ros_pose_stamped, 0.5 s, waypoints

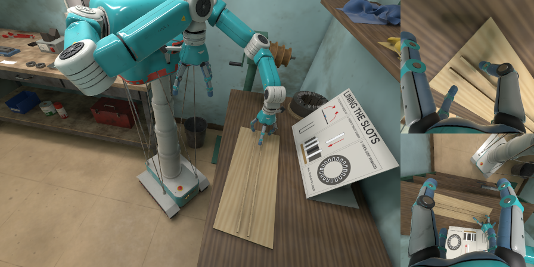R 402 -124 1282, 0 0 -100, 0 100 0, 126, tips 0 -73 123, 72 0 123, 0 72 123, -72 0 123. L 531 211 946, 0 0 -100, 88 47 0, 59, tips 0 37 123, 96 0 108, 0 -36 123, -96 0 108. Base. Camera 804 -490 1605, -50 50 -71, 69 73 3
right_pose: {position: {x: 0.4018, y: -0.1239, z: 1.2822}, orientation: {x: 0.000, y: -1.000, z: 0.001, w: 0.001}}
right_gripper: {position: 0.1261}
right_thumb: {thumb_x: 0.0000, thumb_y: -0.0726, thumb_z: 0.1232}
right_index: {index_x: 0.0724, index_y: 0.0000, index_z: 0.1233}
right_middle: {middle_x: 0.0000, middle_y: 0.0724, middle_z: 0.1233}
right_ring: {ring_x: -0.0724, ring_y: 0.0000, ring_z: 0.1233}
left_pose: {position: {x: 0.5306, y: 0.2105, z: 0.9461}, orientation: {x: 0.516, y: 0.856, z: 0.000, w: 0.001}}
left_gripper: {position: 0.0594}
left_thumb: {thumb_x: 0.0000, thumb_y: 0.0365, thumb_z: 0.1231}
left_index: {index_x: 0.0964, index_y: 0.0000, index_z: 0.1084}
left_middle: {middle_x: 0.0000, middle_y: -0.0363, middle_z: 0.1235}
left_ring: {ring_x: -0.0963, ring_y: 0.0000, ring_z: 0.1084}
base: {forward: 0.0000, left: 0.0000, turn_left: 0.000}

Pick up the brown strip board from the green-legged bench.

right_pose: {position: {x: 0.4017, y: -0.1239, z: 1.2822}, orientation: {x: 0.000, y: -1.000, z: 0.001, w: 0.002}}
right_thumb: {thumb_x: 0.0000, thumb_y: -0.0725, thumb_z: 0.1232}
right_index: {index_x: 0.0723, index_y: 0.0000, index_z: 0.1233}
right_middle: {middle_x: 0.0000, middle_y: 0.0723, middle_z: 0.1233}
right_ring: {ring_x: -0.0723, ring_y: 0.0000, ring_z: 0.1233}
left_pose: {position: {x: 0.5286, y: 0.2111, z: 0.9258}, orientation: {x: 0.517, y: 0.856, z: 0.000, w: 0.001}}
left_gripper: {position: 0.0593}
left_thumb: {thumb_x: 0.0000, thumb_y: 0.0366, thumb_z: 0.1239}
left_index: {index_x: 0.0963, index_y: 0.0000, index_z: 0.1085}
left_middle: {middle_x: 0.0000, middle_y: -0.0364, middle_z: 0.1234}
left_ring: {ring_x: -0.0961, ring_y: 0.0000, ring_z: 0.1087}
base: {forward: 0.0002, left: 0.0000, turn_left: -0.001}
